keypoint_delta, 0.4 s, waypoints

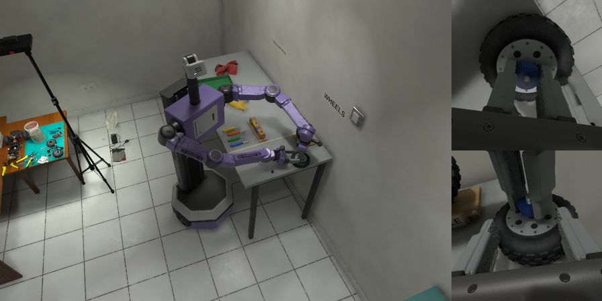R 411 1470 1247, 94 28 18, 19 -1 -98, 70. L 450 1462 1248, 0 100 0, -46 0 -89, 27. Base. Camera 1523, -1 75 66, 100 2 0

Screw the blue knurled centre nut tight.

R503511498500507494497509502 L503503500500500537497500462 B500500500
